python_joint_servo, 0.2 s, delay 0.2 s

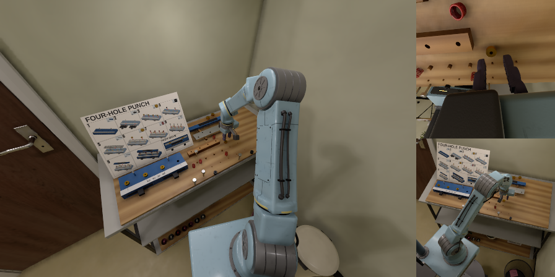R joints 18 37 19 102 -29 51 -31, 573 -42 61, 0 1 -100, 45 -89 -1, 29. Torso joints 471. Head -12 45. Camera 20 168 642, 69 -14 -71, -20 -98 0
arm.servo_j([0.312, 0.654, 0.325, 1.777, -0.506, 0.885, -0.549])
arm.gripper.move(0.029)
torso.move(0.471)
head.move(-0.203, 0.786)

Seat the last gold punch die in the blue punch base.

arm.servo_j([0.308, 0.659, 0.322, 1.781, -0.506, 0.872, -0.540])
head.move(-0.202, 0.786)
